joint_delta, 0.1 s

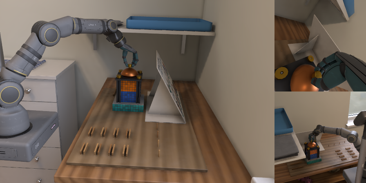R joints -44 33 6 62 -25 53 38, 481 410 1040, 2 1 -100, 94 34 2, 15, tips 12 24 104, 20 51 106, 5 52 106. Torso joints 495. Base. Camera 600 -832 1344, -6 94 -34, 100 7 3

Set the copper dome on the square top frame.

R499498498516497486507485t500511497i499495499m500494498 B500500500
